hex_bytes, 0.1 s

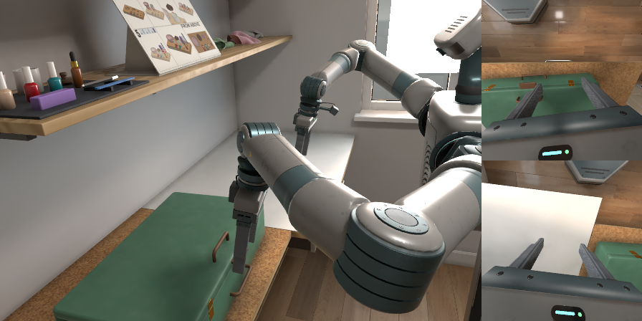R 185 516 1268, -16 98 7, -40 0 -92, 90. L -24 487 674, -17 98 4, -23 0 -97, 99. Base. Camera 738, -2 38 93, 100 7 0

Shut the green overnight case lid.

done
